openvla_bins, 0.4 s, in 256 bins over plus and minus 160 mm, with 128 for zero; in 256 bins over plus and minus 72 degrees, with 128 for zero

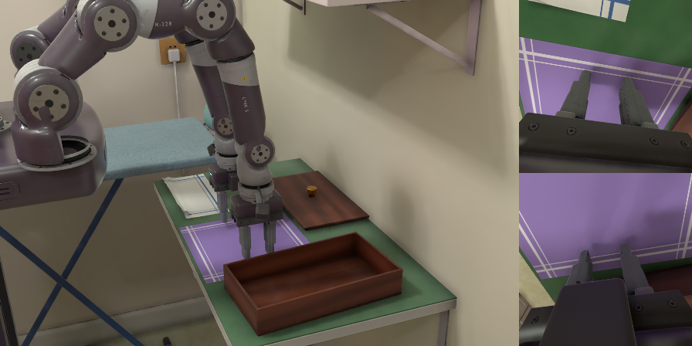R -3 158 1281, 3 92 39, 95 -15 29, 40. L -58 94 1439, 3 92 39, 95 -15 29, 40. Base. Camera 672, -3 -92 -39

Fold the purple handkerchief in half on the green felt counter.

133 137 130 128 128 128 107 128 135 132 128 127 128 108 128 128 128
